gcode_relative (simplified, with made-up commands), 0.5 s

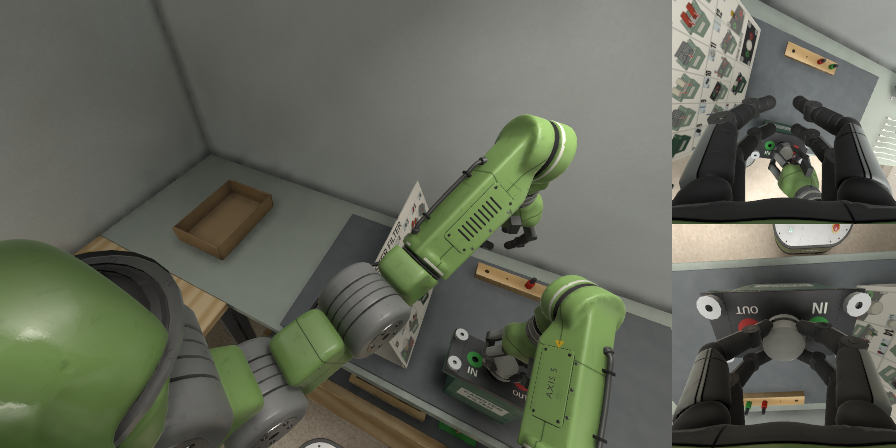R 441 -186 982, -1 1 -100, 2 100 1, 23, tips 20 -18 143, 18 21 144, -18 21 145, -18 -21 145. L 597 -80 1172, 30 -16 -94, 27 -93 24, 18, tips 19 17 147, 18 -17 147, -18 -17 147, -18 17 146. Base. Camera 103 35 1633, 60 31 -74, 46 -89 0

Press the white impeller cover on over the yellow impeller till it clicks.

T1 G91 G1 X-0.3 Y0.0 Z11.1 A0.0 B0.0 C0.0 S8.0
T1 M100 (thumb) -0.2 -8.9 10.3
T1 M100 (index) 0.0 8.7 15.1
T1 M100 (middle) 0.0 8.2 15.7
T1 M100 (ring) 0.0 -8.7 17.0
T2 G91 G1 X0.0 Y0.0 Z0.0 A0.0 B0.0 C0.0 S18.3
